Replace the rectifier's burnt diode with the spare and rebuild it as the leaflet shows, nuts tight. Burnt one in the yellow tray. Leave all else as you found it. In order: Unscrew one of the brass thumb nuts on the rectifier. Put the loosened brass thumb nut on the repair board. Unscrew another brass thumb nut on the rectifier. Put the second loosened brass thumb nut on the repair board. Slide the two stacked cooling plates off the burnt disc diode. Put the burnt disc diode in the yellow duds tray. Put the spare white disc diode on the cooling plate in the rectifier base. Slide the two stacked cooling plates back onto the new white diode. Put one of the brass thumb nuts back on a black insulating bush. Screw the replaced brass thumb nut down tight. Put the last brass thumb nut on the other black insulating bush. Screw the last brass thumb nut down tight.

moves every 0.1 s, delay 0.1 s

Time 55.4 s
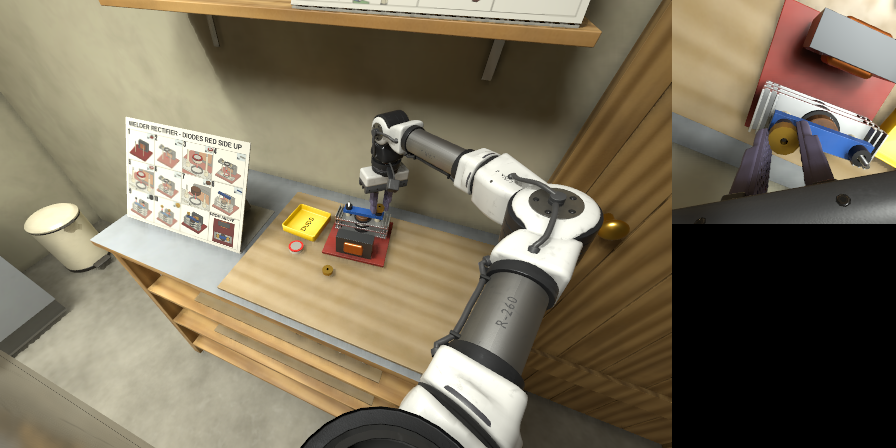C544 R532629395500600500408500460025e567563313 E523544

R500500499500436501500
R500500500500437501500
R500500500500437501500
R500500500500436501500
R500500500500436501500
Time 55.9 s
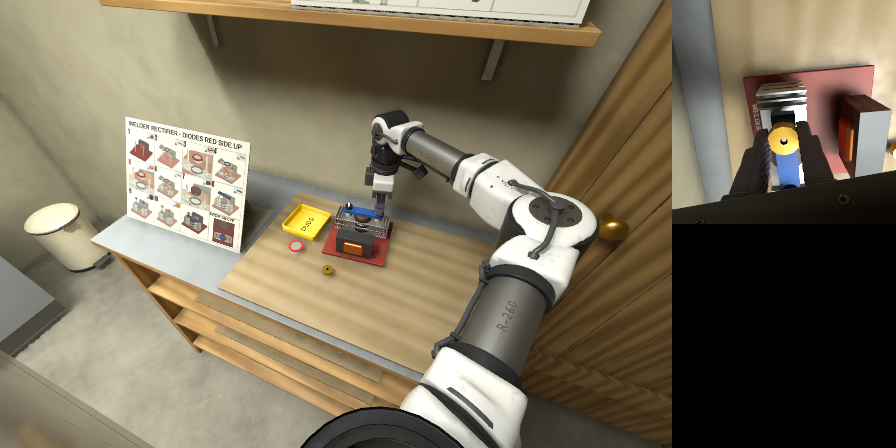C544 R532629395500600500495500400025e568567313 E523544

R500500500500436501500
R500500500500436500500
R500500500501436500500
R500500500500437501500
R500500500500438501500
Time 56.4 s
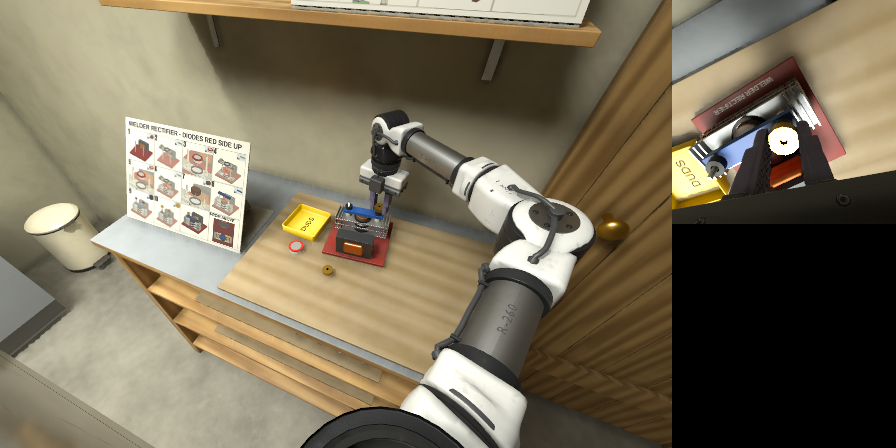C544 R532629395500600500588500452025e568569313 E523544

R500500500501445501500
R500500500501455500510
R500500500500473500509
hold
hold
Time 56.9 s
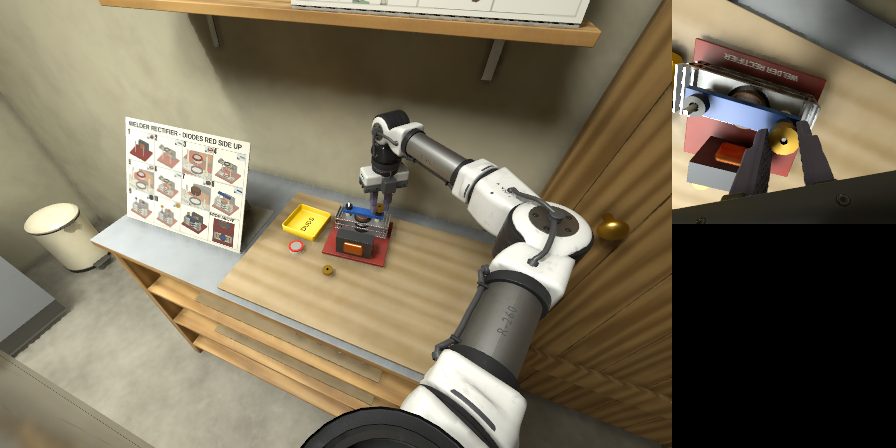C544 R532629395500600500597500525025e568570313 E523544

hold
hold
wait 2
R500501500500516500500
R500501500500534500500
R500500500500550500500
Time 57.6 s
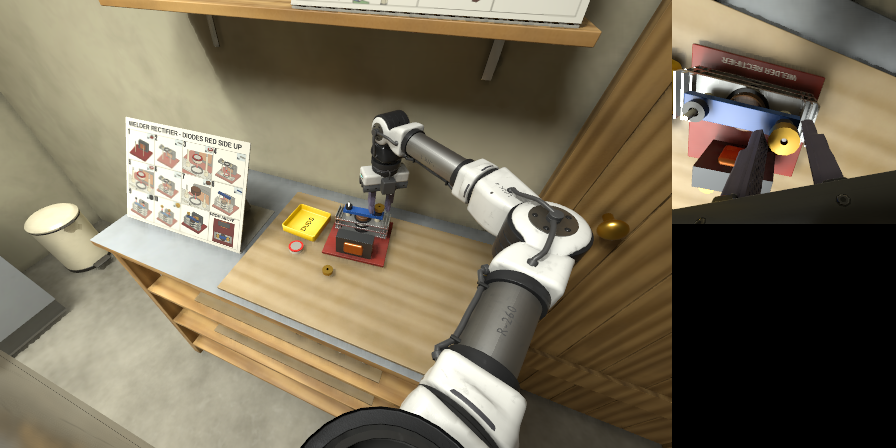C544 R532629395500600500599500511034e568570313 E523544

R500499500500558500500
R500500500500562500500
R500500500500563500500
R500500500500564500500
R500500500500564500500
